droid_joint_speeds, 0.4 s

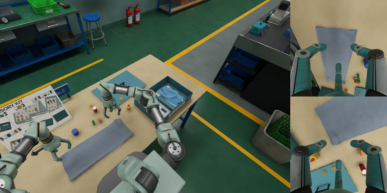R joints 86 30 -79 74 -137 134 140, 551 -206 141, -20 1 -98, 80 58 -16, 72, tips 0 -44 147, 38 22 146, -38 22 147. L joints 106 29 -116 81 -93 97 45, 530 184 134, -19 -3 -98, 85 49 -18, 71, tips 0 44 147, 38 -22 146, -38 -22 147. Torso joints 334. Base. Camera -11 76 1062, 43 -47 -77, -69 -72 5

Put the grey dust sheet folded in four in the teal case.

[0.05, -0.06, -0.07, 0.03, 0.08, -0.13, -0.45, 0.49, 0.000, 0.000, 0.000, 0.000, 0.000, 0.000, 0.000, 0.000, 0.000, 0.01, 0.01, 0.05, 0.27, -0.06, -0.10, 0.43, 0.50, 0.000, 0.000, 0.000, 0.000, 0.000, 0.000, 0.000, 0.000, 0.000, 0.000, 0.000, 0.000, 0.000]
